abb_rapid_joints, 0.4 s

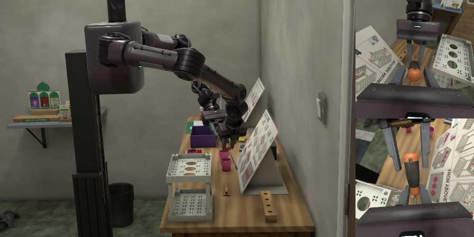R joints 82 24 -114 80 -42 23 -140, 476 -1 203, -18 50 -85, 94 35 0, 26. L joints 78 54 -123 110 0 2 -118, 455 51 239, 30 -75 -59, -93 -36 -2, 48. Torso joints 932. Base. Camera 460 -1912 787, -9 97 -23, 100 8 -5
T_ROB_R: MoveAbsJ [82.3,24.3,-114.2,80.2,-41.6,22.8,-139.9], vmax, fine, tool0;
T_ROB_R: g_MoveTo 25.5;
T_ROB_L: MoveAbsJ [78.1,54.3,-122.9,109.7,-0.2,1.7,-117.7], vmax, fine, tool0;
T_ROB_L: g_MoveTo 48.4;
Set_torso [932.4];
Set_base [0.0,0.0,0.0];

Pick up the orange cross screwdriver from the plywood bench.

T_ROB_R: g_MoveTo 0.0;
T_ROB_L: MoveAbsJ [78.2,54.3,-122.8,109.6,-0.3,1.8,-117.6], vmax, fine, tool0;
T_ROB_L: g_MoveTo 8.3;
Set_base [0.0,0.1,0.0];
